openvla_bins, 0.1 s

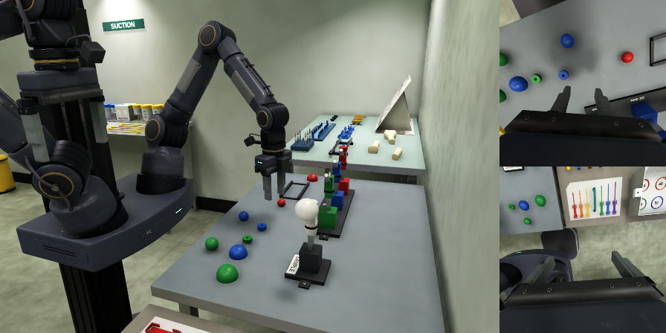R -295 -37 585, 4 95 31, -39 30 -87, 110. L 72 77 1014, 4 95 31, 70 -25 66, 46. Base. Camera 1294, -4 -95 -31

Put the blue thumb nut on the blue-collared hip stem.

128 128 128 128 128 128 255 119 137 123 128 105 121 107 128 128 128
